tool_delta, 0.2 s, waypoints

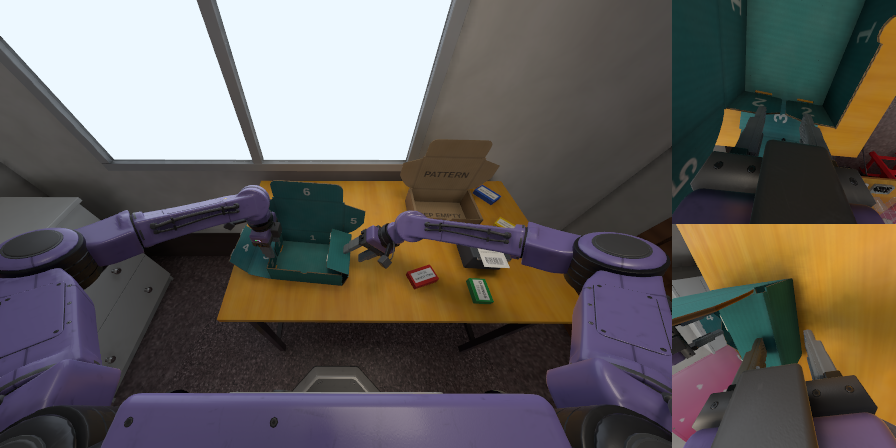R 58 617 370, -65 76 6, 75 65 -7, 56. L -207 615 393, 0 100 2, -9 2 -100, 50. Base. Head 0 52. Camera 1455, 0 78 62, 100 0 0

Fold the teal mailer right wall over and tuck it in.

R501476522482499499497 L498499513498500500502 B500500500
